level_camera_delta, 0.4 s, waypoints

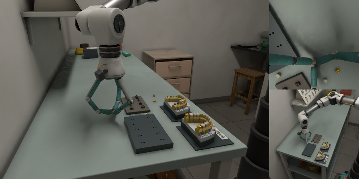R -71 306 540, 0 100 0, -73 0 69, 10, tips 0 -11 167, 10 5 168, -10 6 168. Base. Camera 311, 0 36 93, 100 1 0

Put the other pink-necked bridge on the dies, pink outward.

R509484502500504500490t500503499i495497497m506498497 B500500500
